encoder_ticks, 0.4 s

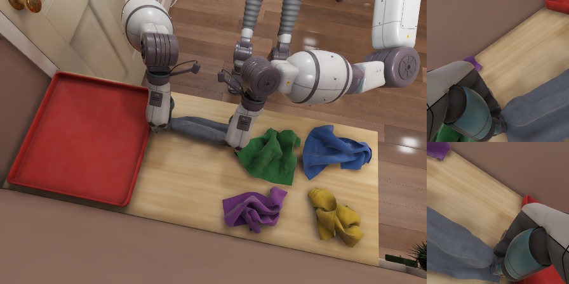R joints 49 45 -15 115 31 -84 34, 712 -351 24, 0 -1 -100, 99 -12 0, 0, tips 20 48 155, 28 65 155, 6 61 154. L joints 87 16 -69 100 26 -90 65, 743 -122 25, -1 0 -100, -100 8 1, 0, tips 22 -46 154, 26 -65 155, 9 -54 80. Torso joints 400. Base. Camera 980 -177 765, -29 -1 -96, -14 99 3
2609,2559,1873,3353,2404,1093,2433,0,20,48,155,28,65,155,6,61,154,3038,2233,1266,3183,2346,1027,2784,0,22,-46,154,26,-65,155,9,-54,80,400,0,0,2048

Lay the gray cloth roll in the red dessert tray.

2607,2562,1880,3362,2405,1095,2435,0,24,79,142,29,44,147,7,53,150,3040,2236,1268,3195,2340,1027,2783,0,24,-75,142,30,-36,142,9,-56,79,400,0,0,2048
